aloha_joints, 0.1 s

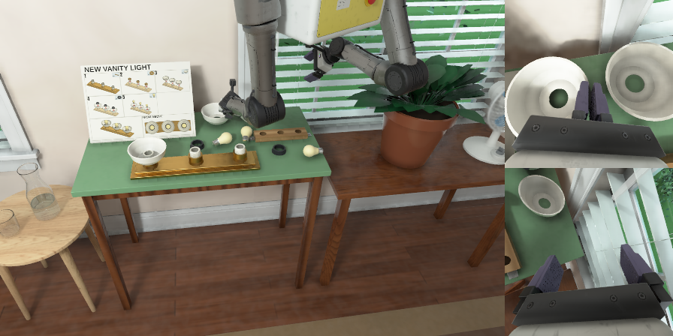R joints -40 -3 13 131 32 -50 99, 268 -257 230, 72 19 -67, 64 -56 53, 94. L joints -7 -5 -13 76 31 -27 116, 421 35 59, 63 -46 -63, -70 -69 -20, 7. Torso joints 619. Base. Camera -715 850 874, 60 -50 -63, -63 -78 2
[-0.122, -0.094, -0.225, 1.333, 0.542, -0.475, 2.028, 0.07, -0.691, -0.053, 0.223, 2.281, 0.551, -0.864, 1.730, 1.00, 0.619, 0.000, 0.000, 0.000]

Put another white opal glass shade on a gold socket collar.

[-0.174, -0.124, -0.194, 1.513, 0.433, -0.605, 2.099, 0.00, -0.691, -0.053, 0.222, 2.277, 0.552, -0.861, 1.729, 1.00, 0.620, 0.000, 0.000, 0.000]
